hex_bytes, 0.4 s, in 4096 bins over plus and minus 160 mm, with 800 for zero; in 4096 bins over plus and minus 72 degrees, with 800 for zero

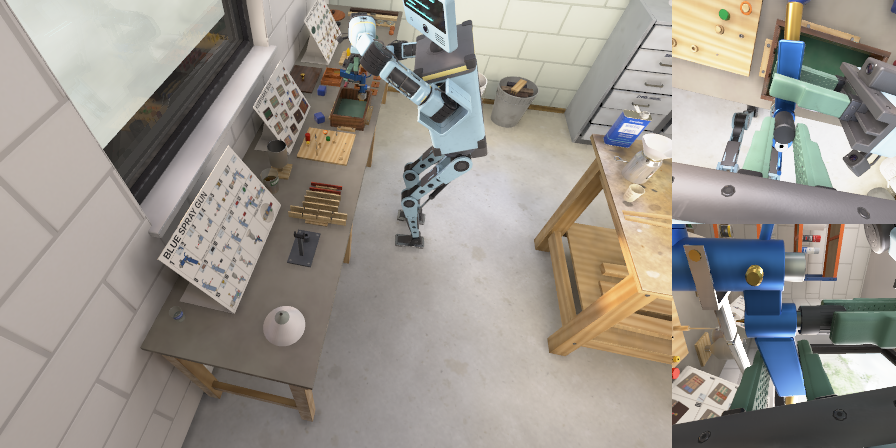R 61 983 1670, -26 -5 -96, 25 -97 -2, 28. L 104 941 1672, 0 100 1, 19 -1 98, 20. Base. Camera 2079, 0 79 61, 100 -1 0

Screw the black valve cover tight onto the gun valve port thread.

800800800800800800FF68027FC8068007F8D0EFFF800800800
